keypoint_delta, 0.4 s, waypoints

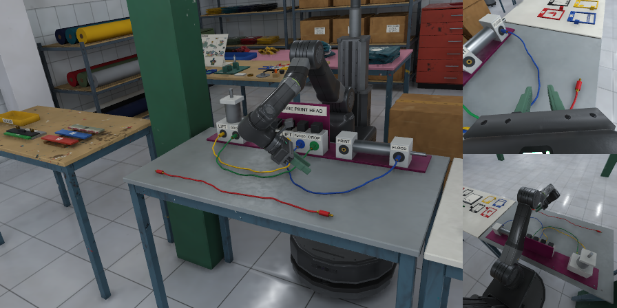R 184 577 1158, 73 68 -8, -11 1 -99, 32. Base. Camera 684, -4 40 92, 99 11 0

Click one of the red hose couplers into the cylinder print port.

R517546447489504409441504428 B500500500
